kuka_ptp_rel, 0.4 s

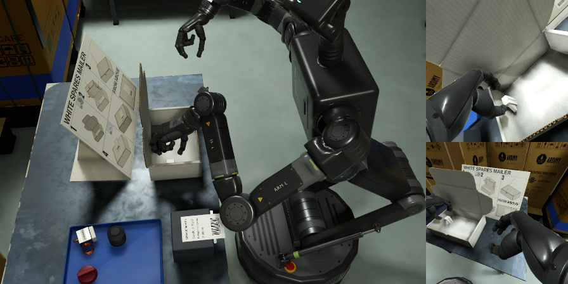R joints 15 70 22 127 -88 74 -134, 413 -286 961, 0 58 -82, 100 0 0, 29, tips 15 25 124, 24 69 125, 6 69 125, -10 40 66, -21 39 60. L joints 65 15 -54 115 18 -111 50, 508 42 854, 11 13 -98, -99 11 -10, 46, tips 15 -17 125, 23 -77 125, 6 -77 125, -10 -40 66, -21 -39 60. Torso joints 179. Base. Camera 467 879 1852, -7 -65 -76, -99 10 0

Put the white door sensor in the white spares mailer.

R: GRIP(29.6)
L: PTP_REL {A1 -4.38, A2 2.38, A3 -2.14, A4 -0.01, A5 -3.85, A6 3.82, A7 1.87}
L: GRIP(45.4)
